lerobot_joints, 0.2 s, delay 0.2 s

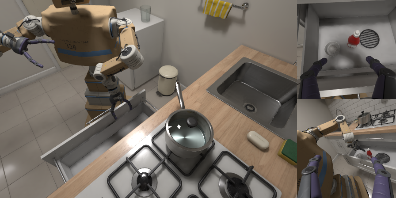R joints 60 55 -17 139 -60 27 -144, 280 -102 648, 4 94 -35, 90 -19 -40, 126, tips 0 -74 146, 0 74 147. L joints 92 19 -120 114 -84 -32 -37, 394 273 295, 37 30 -88, 68 -74 4, 102, tips 0 59 146, 0 -59 147. Torso joints 436. Camera 913 454 1065, -64 -2 -77, -4 100 1
{"right_j1.pos": 59.6, "right_j2.pos": 54.7, "right_j3.pos": -16.7, "right_j4.pos": 139.5, "right_j5.pos": -59.9, "right_j6.pos": 27.2, "right_j7.pos": -144.0, "right_grip.pos": 100, "right_thumb_x.pos": 0.0, "right_thumb_y.pos": -74.4, "right_thumb_z.pos": 146.1, "right_index_x.pos": 0.0, "right_index_y.pos": 73.6, "right_index_z.pos": 146.7, "left_j1.pos": 92.5, "left_j2.pos": 19.4, "left_j3.pos": -119.7, "left_j4.pos": 113.9, "left_j5.pos": -83.7, "left_j6.pos": -32.1, "left_j7.pos": -37.1, "left_grip.pos": 81, "left_thumb_x.pos": 0.0, "left_thumb_y.pos": 59.5, "left_thumb_z.pos": 146.0, "left_index_x.pos": 0.0, "left_index_y.pos": -59.3, "left_index_z.pos": 146.8, "t1.pos": 436.3}

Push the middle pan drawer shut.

{"right_j1.pos": 59.7, "right_j2.pos": 54.7, "right_j3.pos": -16.7, "right_j4.pos": 139.5, "right_j5.pos": -59.9, "right_j6.pos": 27.2, "right_j7.pos": -143.9, "right_grip.pos": 100, "right_thumb_x.pos": 0.0, "right_thumb_y.pos": -74.4, "right_thumb_z.pos": 146.1, "right_index_x.pos": 0.0, "right_index_y.pos": 73.6, "right_index_z.pos": 146.8, "left_j1.pos": 100.5, "left_j2.pos": 0.9, "left_j3.pos": -129.4, "left_j4.pos": 128.9, "left_j5.pos": -78.3, "left_j6.pos": -19.1, "left_j7.pos": -1.1, "left_grip.pos": 81, "left_thumb_x.pos": 0.0, "left_thumb_y.pos": 59.5, "left_thumb_z.pos": 146.0, "left_index_x.pos": 0.0, "left_index_y.pos": -59.4, "left_index_z.pos": 146.9, "t1.pos": 435.8}
